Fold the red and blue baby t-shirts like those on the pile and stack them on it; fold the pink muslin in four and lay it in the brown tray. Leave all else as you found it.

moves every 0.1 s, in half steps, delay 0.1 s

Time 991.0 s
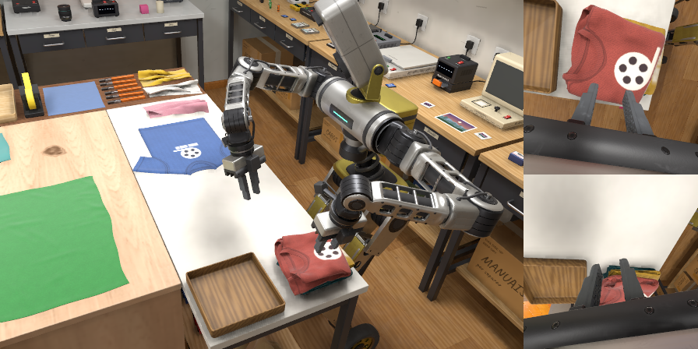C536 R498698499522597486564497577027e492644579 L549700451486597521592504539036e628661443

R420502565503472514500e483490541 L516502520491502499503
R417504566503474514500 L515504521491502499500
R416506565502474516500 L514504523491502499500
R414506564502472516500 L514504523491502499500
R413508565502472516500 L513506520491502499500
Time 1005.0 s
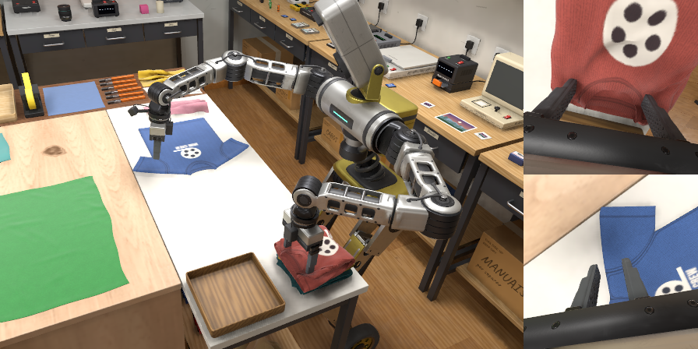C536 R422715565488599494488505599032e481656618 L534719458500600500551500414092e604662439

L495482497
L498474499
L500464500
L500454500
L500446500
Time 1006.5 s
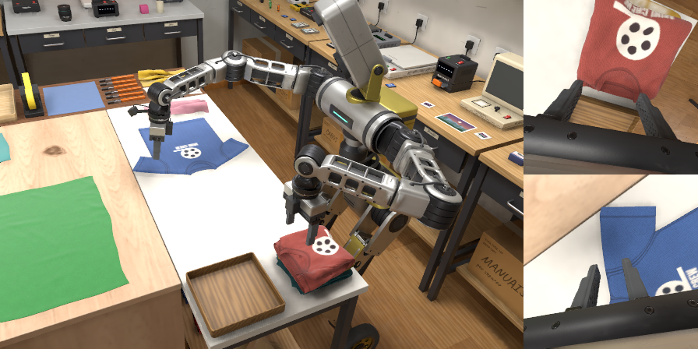C536 R422715565488599494488505599032e481656618 L534699466500600500555500416076e600654440

L502468556500490500500
L502472549501492498500
L500484529
hold
L500500500500500500500
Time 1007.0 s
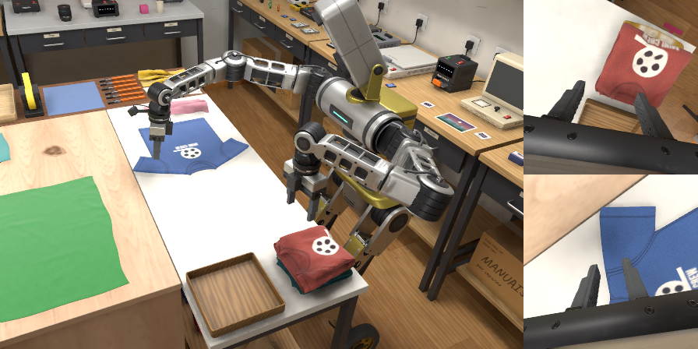C536 R422716565488599494488505599032e481656618 L534693475500600500559500420070e596651441

hold
L500502504500500500497
L494504520502500501500
L487504539505498503500e480490506
L483504553507498504497
L480506561507498504494
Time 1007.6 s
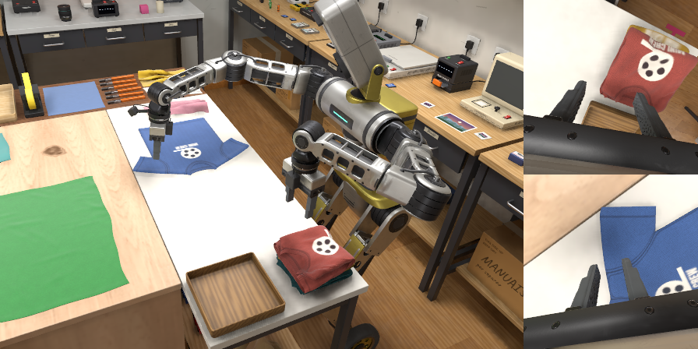C536 R422715565488599494488505599032e481656618 L533693480499600501560501420067e594650442

L477510569508498503500
L475510572509498504496
L474510578511496505500
L471510581511496505495e445494522
L469512585511498505500e443492525
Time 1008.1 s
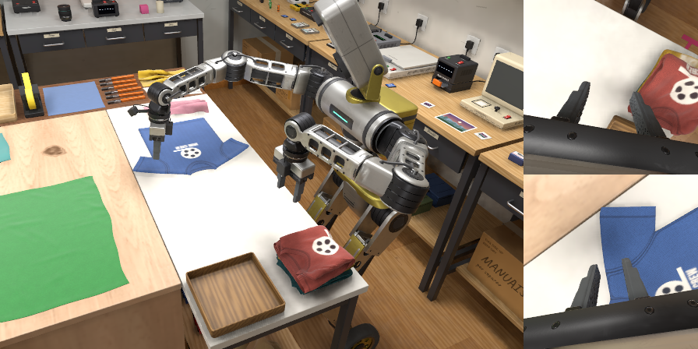C536 R422715565488599494488505599032e481656618 L526696501495599510562511422052e579649447

L467514588510498506495e440494530
L466514590510496506500e438498534
L465514592511496505497e436504537
L461516594512496508500e438502541
L458518594511496509500
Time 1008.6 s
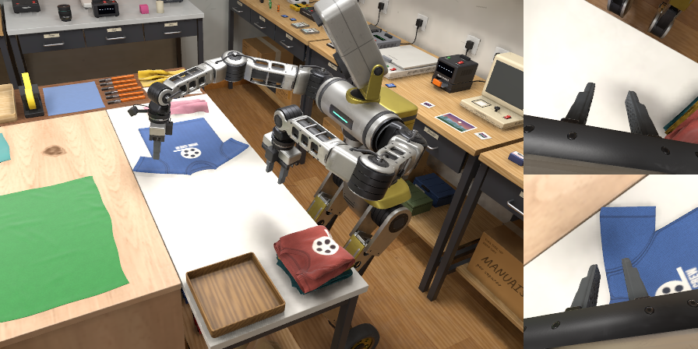C536 R422715565488599494488505599032e481656618 L518699523491598518563520425044e565648454

L459518593511498509500
L458516592510498511495
L458518592510496514500
L459520590509496513500
L458520587509496513500
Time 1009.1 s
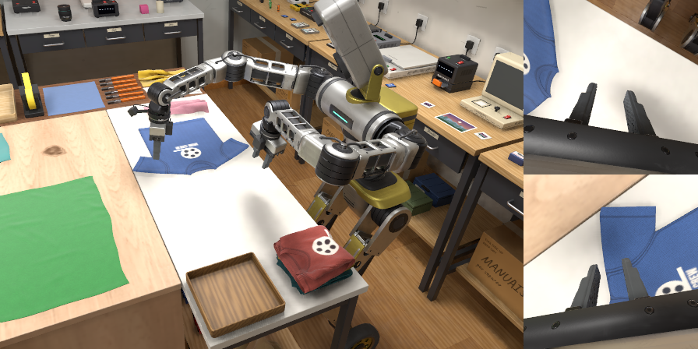C536 R422716565488599494488505599032e481656618 L507704548482595526563532430039e549650469

L459518586509496513496
L461520582510496511500
L462520578508498510500e469510563
L463518572507498512500
L464516567507496512500
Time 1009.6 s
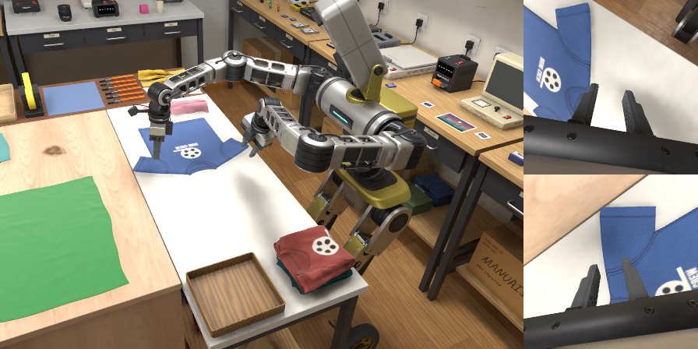C536 R422716565488599494488505599032e481656618 L496710571472590533562543434035e538654486

L467516562506496509500
L470516557505498508497
L473516549505498508500
L477512543506498506500
L487506525
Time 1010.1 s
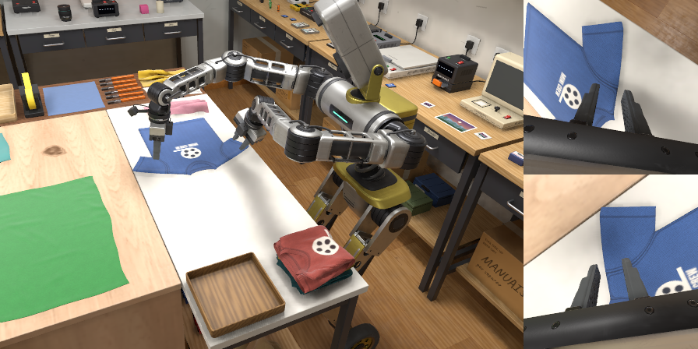C536 R422715565488599494488505599032e481656618 L488714588464586537560551438032e533657501

L496502507501500503500
hold
hold
hold
hold
R499512502503500499500 L497508505
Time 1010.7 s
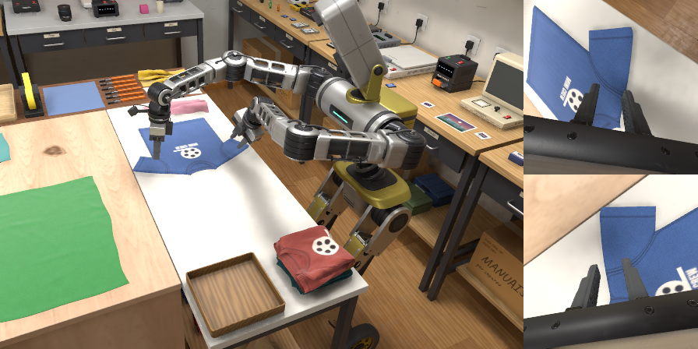C536 R422715565488599494488505599032e481656618 L486715591463585538559553439032e532659504

R498522503504500498500 L494518510
R497532505504500498500 L492526516
R497534505504502498500 L491528518
R496536507504502498500 L491528518
R496536507504500498500 L489530517
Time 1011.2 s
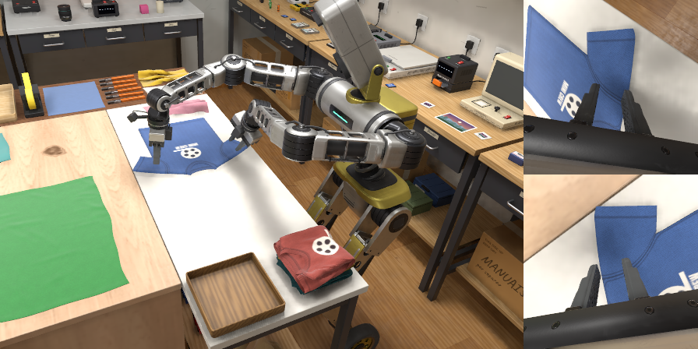C536 R421723566490599497489502599032e481660615 L484721595463585538559553439032e532663509

R498532506504500498500 L490526515501500498500
R498524503 L494520513
R499514502501500498500 L498512506
hold
R500500500
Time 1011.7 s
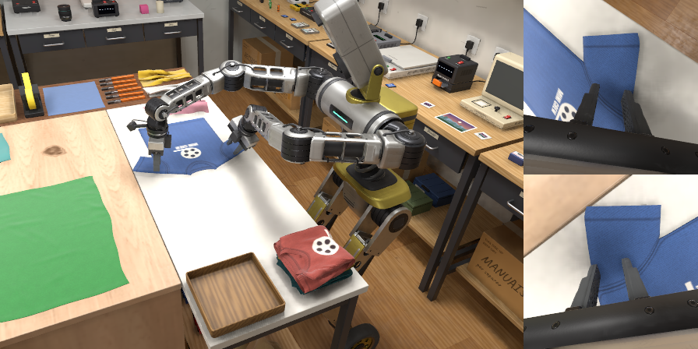C536 R421729567492600499489500599032e481663613 L483726598463585538560553440032e531666512

hold
hold
R500504500 L499502502
L499506502
R500504500 L499506502
R500502500500500500497 L497504501
